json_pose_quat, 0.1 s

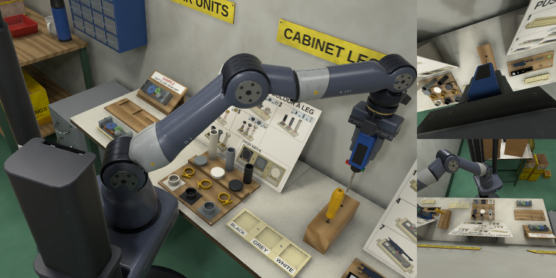R 311 -561 288, -1 0 -100, -40 -92 0, 42. Base. Camera -510 -396 877, 75 24 -62, 33 -94 4
{"arm": {"position": [0.311, -0.561, 0.288], "rotation": [0.001, -0.979, 0.203, 0.004], "gripper": 0.042}, "base": [0.000, 0.000, 0.000]}

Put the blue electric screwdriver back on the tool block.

{"arm": {"position": [0.315, -0.565, 0.265], "rotation": [-0.002, -0.979, 0.204, 0.002], "gripper": 0.032}}
